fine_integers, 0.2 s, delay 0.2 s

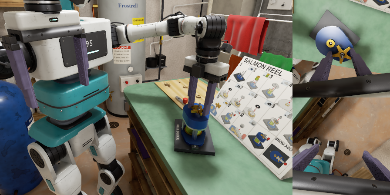R 295 -225 291, 0 0 -100, 0 -100 0, 128. L 532 108 156, -1 1 -100, 95 -32 -1, 51. Base. Camera 670 -463 476, -46 76 -45, 85 52 1
29539,-22517,29082,-31415,9,-37,12800,53243,10764,15604,-25419,-18214,30,5081,0,0,0

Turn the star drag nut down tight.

29682,-22566,29021,-31410,9,-11,12800,53909,10816,15593,-30680,-6910,-81,3568,-10,1,2
